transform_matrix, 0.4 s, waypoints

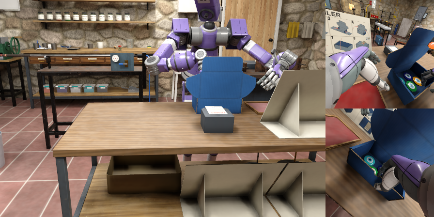R 479 -62 65, 1 0 -100, 98 21 1, 24, tips 15 27 125, 21 66 125, 4 66 125, -12 67 122. L 586 171 147, -9 -71 -70, -98 18 -5, 80, tips 15 2 125, 21 -93 125, 4 -94 125, -12 -94 122. Base. Camera 1886 -407 416, -96 6 -29, 6 100 1
right matrix: -0.210 0.978 0.012 0.479 0.978 0.210 -0.003 -0.062 -0.006 0.011 -1.000 0.065; gripper: 0.024; thumb: 0.015 0.027 0.125; index: 0.021 0.066 0.125; middle: 0.004 0.066 0.125; ring: -0.012 0.067 0.122
left matrix: -0.162 -0.982 -0.094 0.586 -0.679 0.180 -0.711 0.171 0.716 -0.052 -0.696 0.147; gripper: 0.080; thumb: 0.015 0.002 0.125; index: 0.021 -0.093 0.125; middle: 0.004 -0.094 0.125; ring: -0.012 -0.094 0.122
base: 0.000 0.000 0.000

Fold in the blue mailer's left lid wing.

right matrix: -0.209 0.978 0.013 0.479 0.978 0.210 -0.002 -0.062 -0.004 0.013 -1.000 0.047; gripper: 0.025; index: 0.021 0.067 0.125
left matrix: 0.032 -0.991 0.128 0.660 -0.461 -0.128 -0.878 0.170 0.887 -0.031 -0.461 0.138; gripper: 0.077; thumb: 0.015 -0.001 0.125; index: 0.021 -0.090 0.125; middle: 0.004 -0.091 0.125; ring: -0.012 -0.092 0.122
